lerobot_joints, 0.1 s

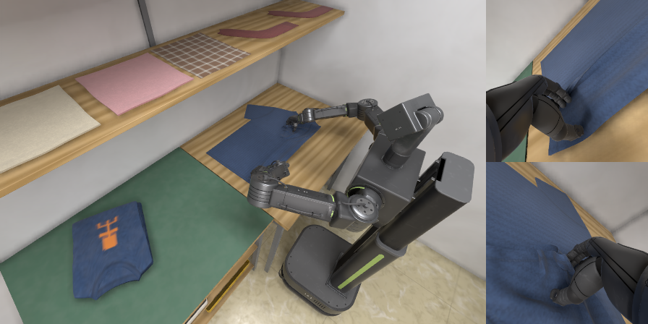R joints 69 63 -88 94 37 -57 76, 583 -384 797, 7 -4 -100, 90 -43 8, 45, tips 12 8 104, 18 65 105, 4 66 105, -11 66 102, -23 68 92. L joints 96 28 -125 113 33 -61 107, 512 69 796, 8 -1 -100, -99 7 -8, 41, tips 13 -10 104, 18 -64 106, 3 -64 106, -11 -65 102, -23 -66 92. Torso joints 649. Base. Camera 157 728 1766, 38 -54 -75, -80 -60 2
{"right_j1.pos": 69.4, "right_j2.pos": 62.9, "right_j3.pos": -88.4, "right_j4.pos": 93.7, "right_j5.pos": 37.0, "right_j6.pos": -57.2, "right_j7.pos": 76.3, "right_grip.pos": 56, "right_thumb_x.pos": 12.5, "right_thumb_y.pos": 8.2, "right_thumb_z.pos": 103.7, "right_index_x.pos": 17.6, "right_index_y.pos": 65.3, "right_index_z.pos": 105.2, "right_middle_x.pos": 3.5, "right_middle_y.pos": 66.2, "right_middle_z.pos": 105.2, "right_ring_x.pos": -10.6, "right_ring_y.pos": 66.0, "right_ring_z.pos": 102.1, "right_little_x.pos": -23.2, "right_little_y.pos": 68.4, "right_little_z.pos": 91.8, "left_j1.pos": 96.3, "left_j2.pos": 27.7, "left_j3.pos": -125.4, "left_j4.pos": 112.9, "left_j5.pos": 33.4, "left_j6.pos": -61.4, "left_j7.pos": 107.4, "left_grip.pos": 51, "left_thumb_x.pos": 13.0, "left_thumb_y.pos": -10.4, "left_thumb_z.pos": 104.3, "left_index_x.pos": 17.7, "left_index_y.pos": -64.2, "left_index_z.pos": 105.6, "left_middle_x.pos": 3.2, "left_middle_y.pos": -63.7, "left_middle_z.pos": 105.5, "left_ring_x.pos": -10.9, "left_ring_y.pos": -64.8, "left_ring_z.pos": 102.3, "left_little_x.pos": -23.1, "left_little_y.pos": -66.4, "left_little_z.pos": 92.0, "t1.pos": 649.3, "forward.pos": 0.0, "left.pos": 0.0, "turn_left.pos": 0.0}

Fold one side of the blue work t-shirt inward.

{"right_j1.pos": 69.4, "right_j2.pos": 62.5, "right_j3.pos": -88.3, "right_j4.pos": 92.4, "right_j5.pos": 38.1, "right_j6.pos": -56.4, "right_j7.pos": 75.4, "right_grip.pos": 71, "right_thumb_x.pos": 12.5, "right_thumb_y.pos": -0.8, "right_thumb_z.pos": 103.7, "right_index_x.pos": 17.6, "right_index_y.pos": 70.3, "right_index_z.pos": 105.2, "right_middle_x.pos": 3.6, "right_middle_y.pos": 70.2, "right_middle_z.pos": 105.2, "right_ring_x.pos": -10.6, "right_ring_y.pos": 70.0, "right_ring_z.pos": 102.1, "right_little_x.pos": -23.3, "right_little_y.pos": 72.4, "right_little_z.pos": 91.8, "left_j1.pos": 96.5, "left_j2.pos": 27.3, "left_j3.pos": -125.2, "left_j4.pos": 111.8, "left_j5.pos": 34.6, "left_j6.pos": -60.7, "left_j7.pos": 106.5, "left_grip.pos": 64, "left_thumb_x.pos": 13.0, "left_thumb_y.pos": -2.4, "left_thumb_z.pos": 103.3, "left_index_x.pos": 17.7, "left_index_y.pos": -70.2, "left_index_z.pos": 105.5, "left_middle_x.pos": 3.2, "left_middle_y.pos": -69.7, "left_middle_z.pos": 105.5, "left_ring_x.pos": -10.9, "left_ring_y.pos": -70.8, "left_ring_z.pos": 102.3, "left_little_x.pos": -23.1, "left_little_y.pos": -71.4, "left_little_z.pos": 92.0, "t1.pos": 649.2, "forward.pos": 0.0, "left.pos": 0.0, "turn_left.pos": 0.0}
